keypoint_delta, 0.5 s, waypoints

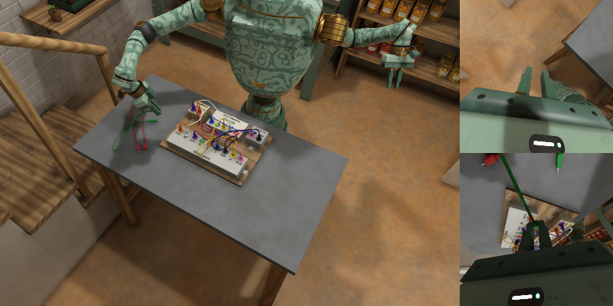R -297 1045 963, 43 90 3, -11 1 99, 11. L 662 956 1022, -1 86 -51, -100 0 1, 20. Base. Camera 1195, 0 81 58, 100 0 0

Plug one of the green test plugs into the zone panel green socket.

R646467460391523495377522468 L500500500500500500500500500 B500500500
